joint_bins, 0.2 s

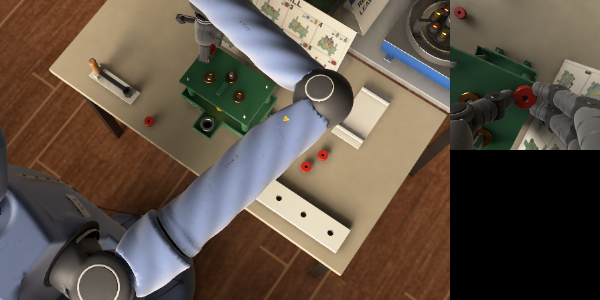R joints 100 18 -103 100 -78 8 151, 732 31 980, -1 1 -100, 93 36 -1, 21, tips 0 -25 176, 15 19 178, -15 18 177. Torso joints 732. Base. Camera 196 -504 2509, 19 20 -96, 59 -81 -5

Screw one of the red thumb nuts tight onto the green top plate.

136 126 118 129 137 134 100 33 128 118 131 128 135 130 128 132 130 128 128 128 128
